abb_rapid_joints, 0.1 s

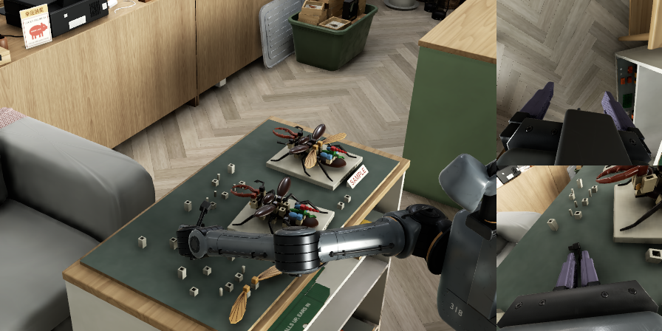R joints 100 5 117 81 3 42 105, 354 -760 871, -52 -68 -52, -76 65 -8, 13. L joints 23 -10 -37 90 13 -115 26, 462 -37 707, 0 0 -100, 0 -100 0, 94. Torso joints 245. Base. Camera 1135 634 2110, -47 -70 -54, -84 55 2
T_ROB_R: MoveAbsJ [100.2,4.9,117.4,80.9,3.4,41.9,104.9], vmax, fine, tool0;
T_ROB_R: g_MoveTo 13.0;
T_ROB_L: MoveAbsJ [22.6,-10.5,-36.8,90.5,13.0,-115.2,25.9], vmax, fine, tool0;
T_ROB_L: g_MoveTo 94.0;
Set_torso [245.2];
Set_base [0.0,0.0,0.0];

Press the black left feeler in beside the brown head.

T_ROB_R: MoveAbsJ [100.2,4.9,117.4,81.1,3.4,41.7,104.9], vmax, fine, tool0;
